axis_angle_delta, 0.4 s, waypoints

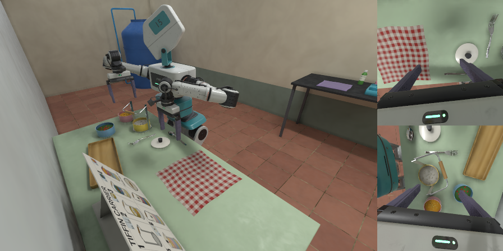R 369 -84 241, 0 7 -100, 99 -15 -1, 128. L 330 340 153, 0 0 -100, 0 -100 0, 128. Base. Camera 791 1009 666, -57 -64 -51, -74 67 -2

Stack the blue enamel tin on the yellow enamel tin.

right position: 8.1 -4.3 -1.5; rotation: 0.57 -0.44 -0.69 1.5
left position: 0.0 0.0 0.1; rotation: -0.90 -0.43 0.05 0.1
base: 0.0 0.0 0.0
